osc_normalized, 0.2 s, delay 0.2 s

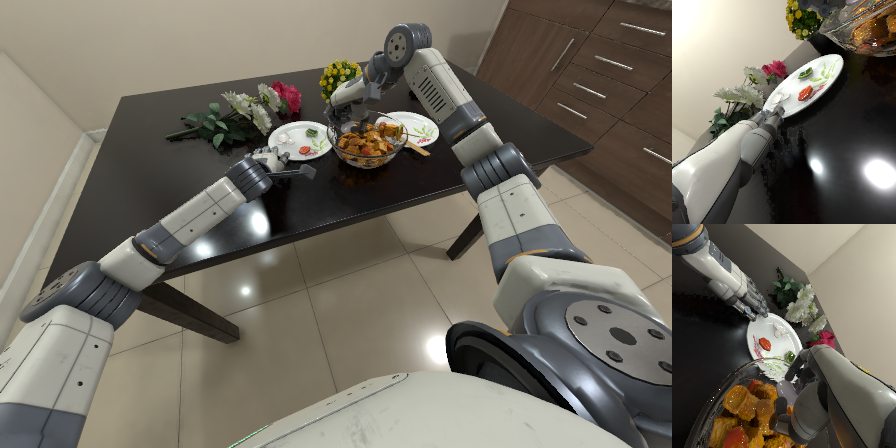R 588 -228 826, 13 -10 -99, 73 69 3, 13, tips 18 29 106, 17 68 107, 6 45 65, -10 42 58, -21 41 52. L 574 -24 721, 27 -5 -96, -95 16 -27, 30, tips 55 -104 74, 27 -144 96, 4 -153 102, -17 -145 97, -40 -122 85. Camera 108 -25 1146, 55 -20 -81, -34 -94 0

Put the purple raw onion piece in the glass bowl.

[-0.003, -0.005, -0.008, -0.006, 0.001, 0.003, 0.80, 0.000, 0.000, 0.000, 0.000, 0.000, 0.000, 0.000, 0.000, 0.011, 0.000, 0.000, 0.008, 0.000, -0.003, 0.008, 0.000, 0.000, 0.000, 0.000, 0.000, 0.000, 0.43, 0.000, 0.000, 0.000, 0.000, 0.000, 0.000, 0.000, 0.000, 0.000, 0.000, 0.000, 0.000, 0.000, 0.000, 0.000]
